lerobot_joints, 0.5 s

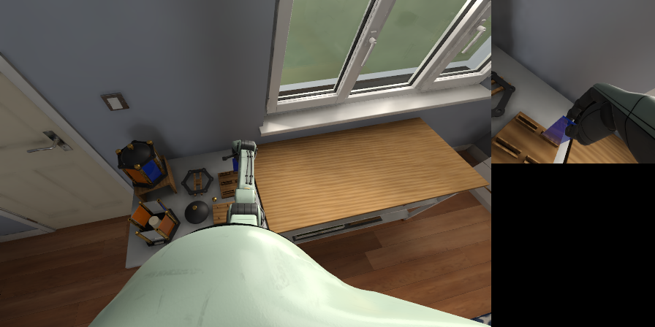R joints 12 29 56 11 -49 -18, 754 -89 895, 0 0 -100, 100 4 0, 0, tips 19 47 149, 31 64 150, 8 65 149, -14 49 76. Torso joints 818. Base. Camera 101 -13 1787, 56 -10 -82, -18 -98 0
{"j1.pos": 11.6, "j2.pos": 28.5, "j3.pos": 56.2, "j4.pos": 10.9, "j5.pos": -49.2, "j6.pos": -18.5, "grip.pos": 0, "thumb_x.pos": 19.1, "thumb_y.pos": 46.7, "thumb_z.pos": 148.7, "index_x.pos": 30.8, "index_y.pos": 64.4, "index_z.pos": 150.5, "middle_x.pos": 7.8, "middle_y.pos": 65.5, "middle_z.pos": 149.4, "ring_x.pos": -13.5, "ring_y.pos": 48.5, "ring_z.pos": 75.8, "t1.pos": 817.9, "forward.pos": 0.0, "left.pos": 0.0, "turn_left.pos": 0.0}

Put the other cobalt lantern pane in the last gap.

{"j1.pos": 9.9, "j2.pos": 23.9, "j3.pos": 72.2, "j4.pos": 14.5, "j5.pos": -61.8, "j6.pos": -24.7, "grip.pos": 0, "thumb_x.pos": 21.1, "thumb_y.pos": 60.1, "thumb_z.pos": 144.1, "index_x.pos": 29.1, "index_y.pos": 56.6, "index_z.pos": 147.5, "middle_x.pos": 7.4, "middle_y.pos": 60.6, "middle_z.pos": 146.9, "ring_x.pos": -13.5, "ring_y.pos": 49.6, "ring_z.pos": 70.9, "t1.pos": 817.9, "forward.pos": 0.0, "left.pos": 0.0, "turn_left.pos": 0.0}
